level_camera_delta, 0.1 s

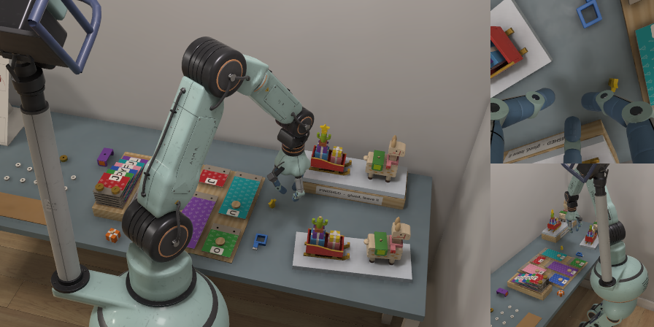R 119 1210 1140, 1 100 -4, -36 4 93, 28, tips 0 -29 146, 16 10 146, -16 10 147. Base. Camera 1354, 0 70 72, 100 1 0

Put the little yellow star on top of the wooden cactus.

R474535538502476502501t500499500i499499500m500500500 B500500500
